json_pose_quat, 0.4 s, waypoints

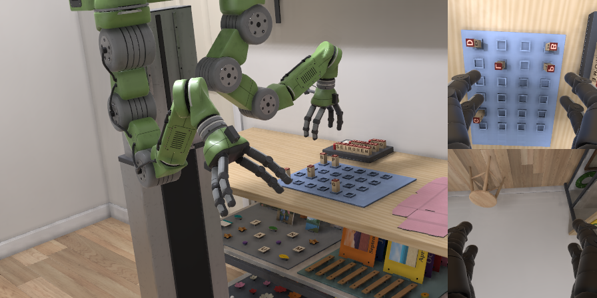R 566 -239 1083, 71 0 -71, 0 100 0, 126, tips 18 -74 147, 18 74 147, -18 74 147, -18 -74 147. L 64 506 961, -14 -1 -99, -6 100 0, 110, tips 18 63 147, 18 -63 147, -18 -63 147, -18 63 147. Base. Camera 1446 -980 1518, -76 58 -28, 63 77 -10
{"right": {"position": [0.566, -0.239, 1.083], "rotation": [0.382, -0.001, 0.924, -0.001], "gripper": 0.126, "thumb": [0.018, -0.074, 0.147], "index": [0.018, 0.074, 0.147], "middle": [-0.018, 0.074, 0.147], "ring": [-0.018, -0.074, 0.147]}, "left": {"position": [0.064, 0.506, 0.961], "rotation": [0.073, 0.029, -0.997, 0.003], "gripper": 0.110, "thumb": [0.018, 0.063, 0.147], "index": [0.018, -0.063, 0.147], "middle": [-0.018, -0.063, 0.147], "ring": [-0.018, 0.063, 0.147]}, "base": [0.000, 0.000, 0.000]}

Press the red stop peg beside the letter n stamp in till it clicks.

{"done": true}
